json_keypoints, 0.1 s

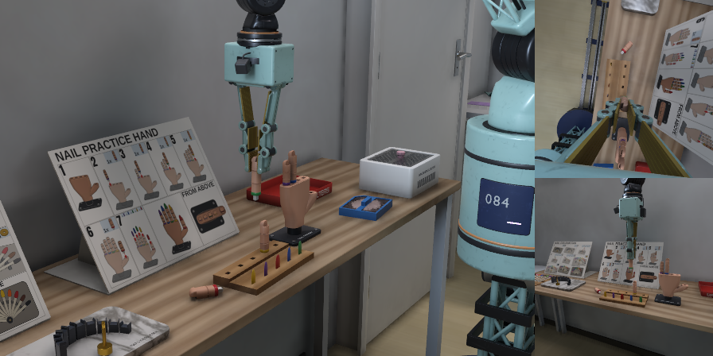R 579 -381 226, 2 0 -100, 4 -100 0, 17. Camera 1794 505 623, -78 -56 -28, -58 82 0
{"arm": {"points": [575.8, -380.4, 345.8, 577.9, -362.3, 225.8, 579.4, -399.0, 225.9]}}

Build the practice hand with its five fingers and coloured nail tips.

{"arm": {"points": [535.0, -386.3, 374.8, 534.4, -376.2, 254.8, 535.1, -396.2, 254.8]}}
